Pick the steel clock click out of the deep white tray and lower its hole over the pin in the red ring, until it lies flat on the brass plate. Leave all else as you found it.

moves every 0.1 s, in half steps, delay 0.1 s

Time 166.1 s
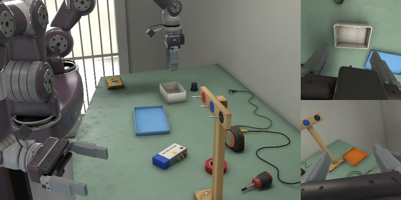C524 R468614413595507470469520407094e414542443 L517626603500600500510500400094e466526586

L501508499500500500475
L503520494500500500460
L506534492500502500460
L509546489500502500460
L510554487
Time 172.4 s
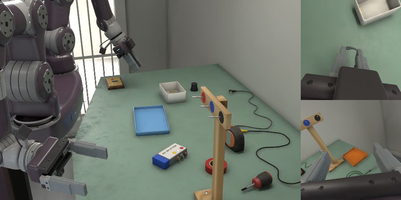C524 R468614413595507470469520407094e414542443 L479636631550587496468514406023e436525607

L441512546518514527500
L441512543516514531500
L440514541515516533500
L440516541509516533500
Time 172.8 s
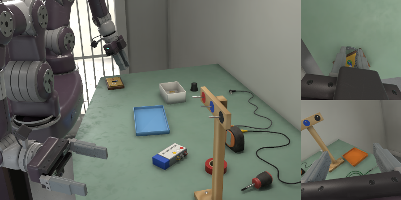C524 R468614413595507470469520407094e414542443 L465639640530595502454516413023e434524610

L440516541505516534500
L441518540504516533500
L447522537501516530500
L456524532499512525500
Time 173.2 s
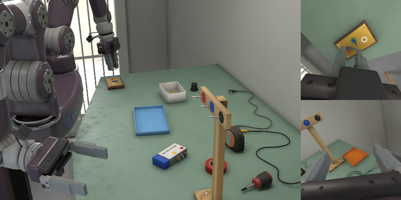C524 R468614413595507470469520407094e414542443 L452643648508600500441505419023e435527617

L473524521501508516500
L488518511503506509500
L497510503
L500502500
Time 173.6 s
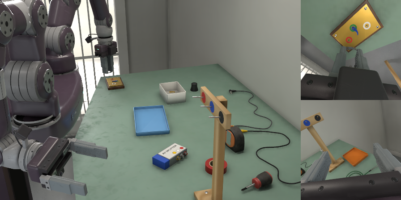C524 R468614414595507470469520407094e414542443 L448648651500600500438500422023e436530620

L500498500500500500500
hold
L503500500
L503506500500502500500
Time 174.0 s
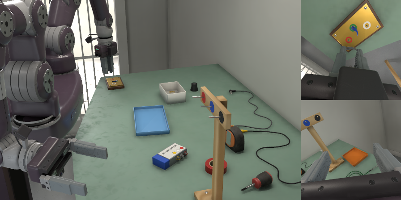C524 R468614413595507470469520407094e414542443 L448648651500600500438500421023e436530621

L503514497500504500500
L501520496500504500500
L501522496500504500500
L501518499
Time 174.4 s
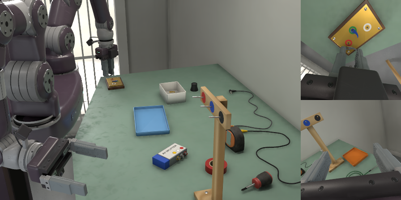C524 R468614413595507470469520407094e414542443 L449652651500600499436500423023e437533623

L501512499
hold
hold
hold
hold
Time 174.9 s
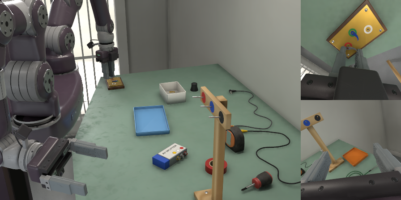C524 R468614413595507470469520407094e414542443 L449654651500600500436500424023e437534624

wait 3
L500500497
L500502497
L501504499
hold
L500500500
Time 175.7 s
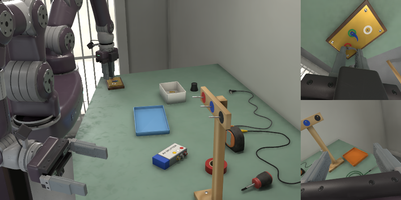C524 R468614413595507470469520407094e414542443 L449654651500600500436500424023e438535624

L500500500
L500502500
hold
hold
hold
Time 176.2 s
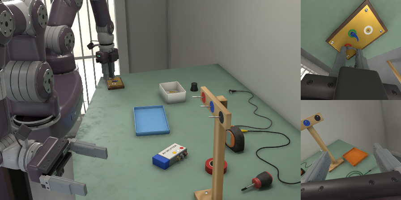C524 R468614413595507470469520407094e414542443 L449655651500600500436500424023e438535624

hold
L501500499
L500502497
hold
L500502500
L500502500
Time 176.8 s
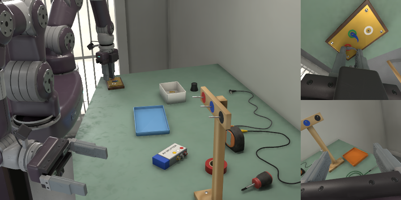C524 R468614414595507470469520407094e414542443 L449655651500600500436500424023e438536625

L501502499
hold
hold
hold
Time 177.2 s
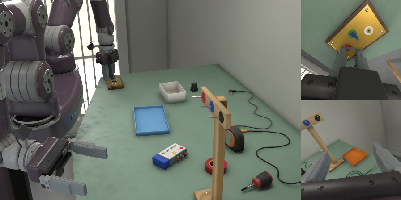C524 R468614413595507470469520407094e414542443 L449656651500600500436500424023e438536625

L501500499500500500510
L501500499500500500505
hold
L499500499
L499498499
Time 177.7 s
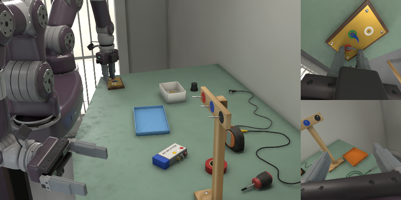C524 R468614413595507470469520407094e414542443 L449656651500600500436500424028e438536625

L499494499
L500486500
L500478500
L500468497501500499532
L500454494502500493500
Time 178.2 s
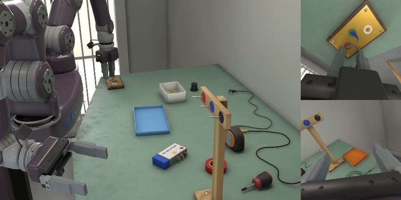C524 R468614414595507470469520407094e414542443 L449652651500600500436500424028e437532622

L499444487505500485540
L498436480508500476534
L496436479506500475500
L498446483506500477500
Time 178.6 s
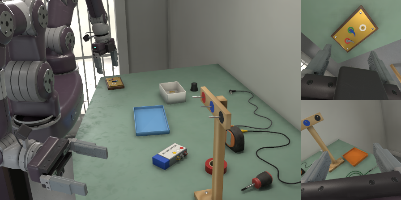C524 R468614413595507470469520407094e414542443 L449639648514599505436513424094e429522611

L500464489505500485500
L501484496502502493500
L501498499
hold
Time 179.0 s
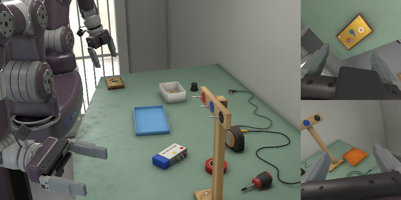C524 R468614413595507470469520407094e414542443 L448633645523597508438521425094e425519607

hold
hold
hold
hold
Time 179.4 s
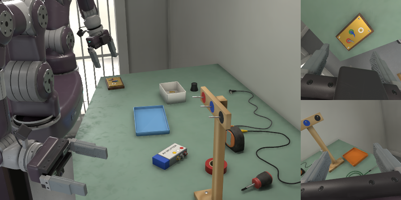C524 R468614413595507470469520407094e414542443 L448633646523597507437521425094e425519607

hold
hold
hold
hold
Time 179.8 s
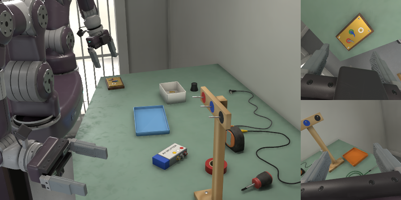C524 R468614413595507470469520407094e414542443 L448633646523597507437521425094e425519607

hold
hold
hold
hold
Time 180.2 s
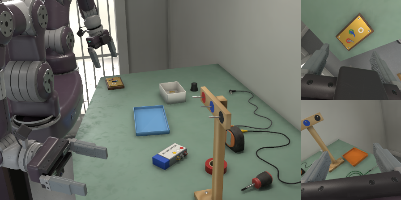C524 R468614413595507470469520407094e414542443 L448633646523597507437521425094e425519607

done
